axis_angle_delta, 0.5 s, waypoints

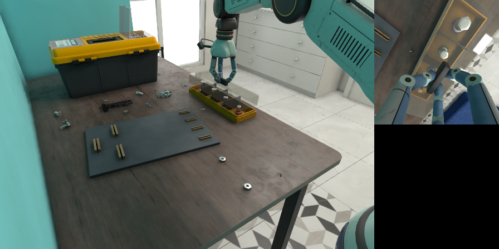R 442 -485 104, 2 3 -100, -58 -81 -3, 20, tips 0 -10 147, 17 14 147, -17 14 147. Base. Camera 210 374 453, 34 -78 -53, -92 -39 -1

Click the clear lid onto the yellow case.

position: -0.1 -0.3 -1.2; rotation: 1.00 -0.09 0.00 1.2; gripper: 0.5; thumb: 0.0 2.6 -1.7; index: -0.7 -1.8 -0.6; middle: 0.8 -1.9 -0.7
base: 0.0 0.0 0.0
